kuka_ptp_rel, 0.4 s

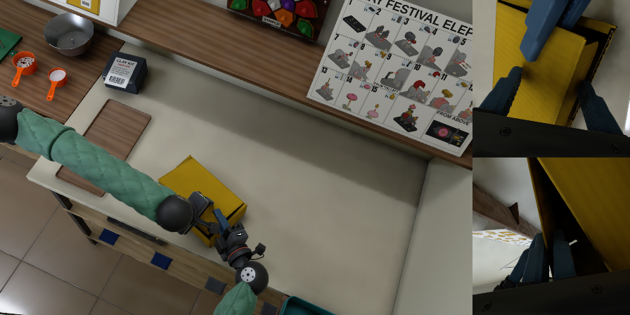R joints 1 19 -5 100 93 -58 35, 708 -180 109, 44 88 -16, -36 0 -93, 7. L joints 55 16 -86 102 29 -86 -9, 686 -142 110, 45 -3 -89, -89 7 -45, 67. Torso joints 846. Camera 350 -406 1281, 41 22 -89, 60 -80 8

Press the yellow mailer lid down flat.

R: PTP_REL {A1 0.08, A2 -0.08, A3 0.09, A4 -0.34, A5 0.50, A6 -0.32, A7 -0.61}
R: GRIP(20.0)
L: PTP_REL {A1 -0.38, A2 0.66, A3 -1.20, A4 2.81, A5 -0.58, A6 -1.05, A7 1.33}
L: GRIP(69.8)
SET_torso({t1 0.8})
